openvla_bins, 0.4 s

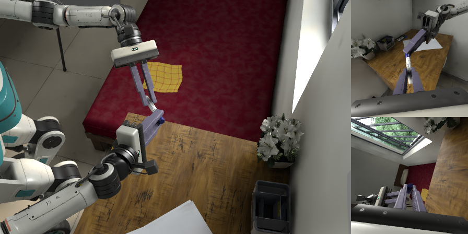R -47 2 901, 41 -53 74, 4 82 57, 16. L -77 -47 960, 29 95 4, -92 29 -26, 15. Camera 908, -1 -57 -82

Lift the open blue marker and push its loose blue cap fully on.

149 140 116 108 134 129 0 117 84 115 128 128 128 83
